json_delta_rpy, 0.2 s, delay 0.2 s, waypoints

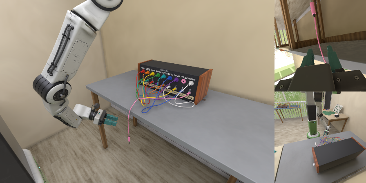R 391 123 771, 59 -72 -36, 77 64 -2, 36. Base. Camera 18 -404 1289, 67 59 -45, 65 -76 -3

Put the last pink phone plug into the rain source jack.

{"arm": {"position": {"x": 2.8, "y": 1.5, "z": -13.6}, "rotation": {"roll": -0.6, "pitch": -0.3, "yaw": 1.8}}, "base": {"forward": -0.2, "left": 0.4, "turn_left": 0.0}}
